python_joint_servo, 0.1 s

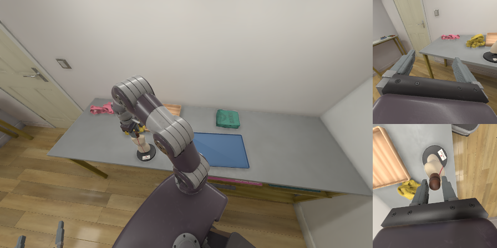R joints 4 26 25 86 1 41 -29, 488 -213 274, 1 0 -100, -43 90 0, 34. L joints 54 52 28 114 -79 -89 146, 413 302 266, 90 -43 -7, -43 -83 -35, 94. Torso joints 819. Base. Head -53 52. Camera -12 -59 908, 37 -49 -79, -80 -60 0
right.servo_j([0.063, 0.461, 0.444, 1.501, 0.009, 0.721, -0.514])
right.gripper.move(0.034)
left.servo_j([0.946, 0.903, 0.490, 1.988, -1.381, -1.545, 2.541])
left.gripper.move(0.094)
torso.move(0.819)
base.move(0.000, 0.000, 0.000)
head.move(-0.929, 0.909)

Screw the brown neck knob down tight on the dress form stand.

right.servo_j([0.063, 0.468, 0.440, 1.492, 0.005, 0.738, -1.000])
head.move(-0.927, 0.909)
